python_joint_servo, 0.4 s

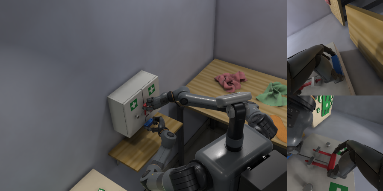R joints 45 45 -40 99 78 -26 -85, 717 -36 309, 89 27 -37, -24 96 11, 39, tips 17 8 124, 27 82 125, 6 45 64, -14 43 56. L joints 43 15 -65 60 -56 -40 35, 718 -37 150, 89 40 -21, -43 90 -12, 42, tips 17 -8 124, 27 -87 125, 6 -45 63, -14 -43 57. Torso joints 712. Base. Camera -504 701 1501, 68 -40 -62, -56 -82 -9
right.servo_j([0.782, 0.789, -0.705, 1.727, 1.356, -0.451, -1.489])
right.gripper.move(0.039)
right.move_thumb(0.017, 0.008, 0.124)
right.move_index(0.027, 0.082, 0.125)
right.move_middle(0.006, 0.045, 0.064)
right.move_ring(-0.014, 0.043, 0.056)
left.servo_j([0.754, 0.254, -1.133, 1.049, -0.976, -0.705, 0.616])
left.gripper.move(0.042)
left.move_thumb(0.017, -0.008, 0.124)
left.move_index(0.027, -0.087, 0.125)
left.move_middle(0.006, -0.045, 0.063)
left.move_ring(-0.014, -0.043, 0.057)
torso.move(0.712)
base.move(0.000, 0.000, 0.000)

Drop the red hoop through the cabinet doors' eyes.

right.servo_j([0.742, 0.759, -0.730, 1.682, 1.400, -0.405, -1.593])
right.gripper.move(0.024)
right.move_thumb(0.023, 0.047, 0.116)
right.move_index(0.024, 0.044, 0.114)
right.move_ring(-0.013, 0.043, 0.056)
left.servo_j([0.754, 0.254, -1.133, 1.050, -0.976, -0.705, 0.615])
left.gripper.move(0.026)
left.move_thumb(0.023, -0.046, 0.116)
left.move_index(0.024, -0.048, 0.116)
left.move_ring(-0.013, -0.043, 0.057)
